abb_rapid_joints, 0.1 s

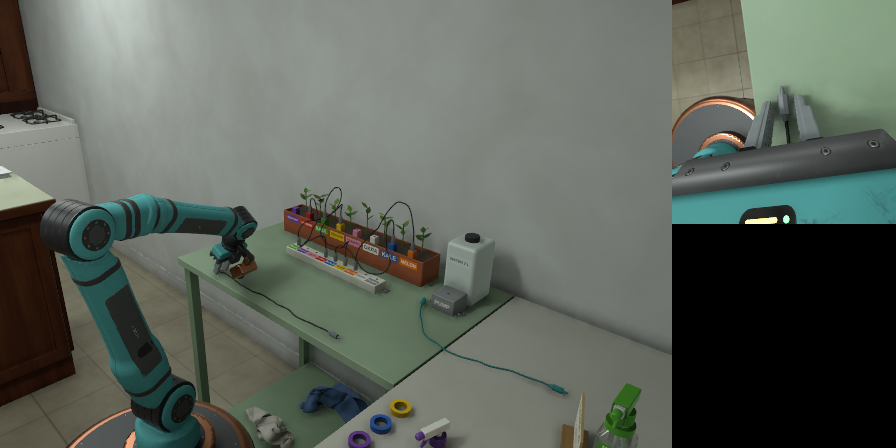R joints -22 -20 132 33 66 87, 374 248 17, -11 49 -86, 98 21 0, 27. Base. Camera -296 -1232 816, 57 73 -37, 79 -61 1
MoveAbsJ [-22.3,-20.1,132.1,32.9,66.3,87.0], vmax, fine, tool0;
g_MoveTo 26.9;
Set_base [0.0,0.0,0.0];

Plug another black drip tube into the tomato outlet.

MoveAbsJ [-22.1,-20.1,132.3,32.8,66.2,86.8], vmax, fine, tool0;
